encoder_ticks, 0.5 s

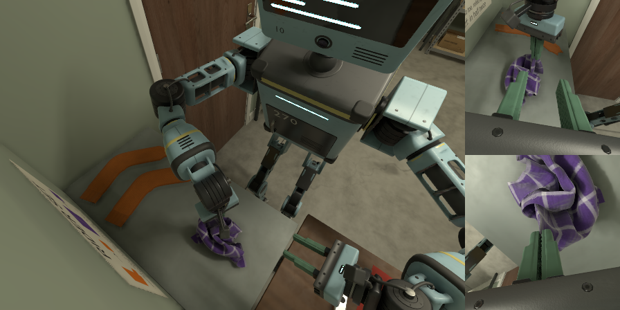R joints 116 16 -96 86 -81 88 3, 496 -47 942, -12 -3 -99, 90 -42 -10, 2. L joints 96 60 -70 99 -36 60 -69, 495 173 1073, -3 -93 -36, -100 3 1, 36. Torso joints 431. Base. Camera 694 129 1617, -48 -34 -81, -59 81 2
3373,2235,952,3024,1123,3054,2085,2,3144,2735,1256,3178,1635,2736,1267,36,431,0,0,2048

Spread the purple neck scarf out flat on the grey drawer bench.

3465,2242,999,2924,1320,3185,2380,0,3183,2679,1252,3140,1615,2758,1302,36,431,0,0,2048
